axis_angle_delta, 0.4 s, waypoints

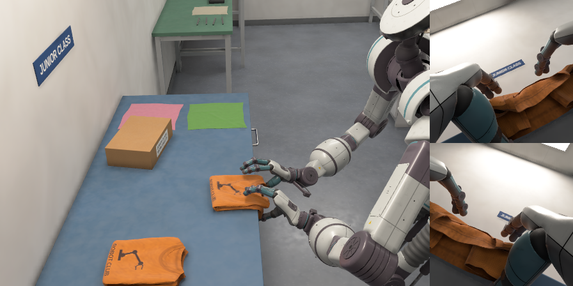R 611 -117 799, 92 26 -30, 29 8 96, 108, tips 21 -6 153, 30 122 155, 5 123 154. L 605 30 800, 92 -26 -30, -29 8 -95, 108, tips 21 7 153, 30 -122 154, 6 -122 154. Base. Camera 687 1425 1892, 3 -86 -51, -100 -2 -4

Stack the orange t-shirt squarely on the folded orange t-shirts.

right position: -0.1 -0.1 0.1; rotation: 0.27 -0.96 -0.02 1.6; gripper: 8.9; thumb: 0.0 1.1 0.0; index: 0.0 -1.1 0.0; middle: 0.0 -1.1 0.0
left position: 0.0 0.1 -0.1; rotation: -0.35 -0.94 0.02 1.4; gripper: 8.8; thumb: 0.0 -1.1 0.0; index: 0.0 1.2 0.0; middle: 0.0 1.1 0.0
base: 0.0 0.0 0.0
